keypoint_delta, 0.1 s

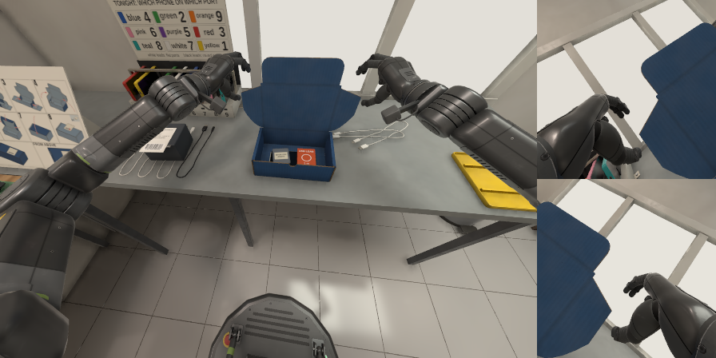R 258 254 503, -21 65 73, -18 -76 63, 66, tips 15 6 124, 23 87 125, 7 88 125, -10 40 66, -21 39 59. L -90 254 550, 39 66 64, -35 75 -56, 65, tips 15 -7 124, 24 -87 125, 7 -87 125, -10 -41 67, -21 -39 60. Base. Head 8 40. Camera 446, -3 80 60, 100 3 0

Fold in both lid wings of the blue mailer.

R489500501t500500500i500500500m500500500r499500500l500500500 L511500499501496502498503497t500500500i500500500m500500500r500500499l501500499 B500500500
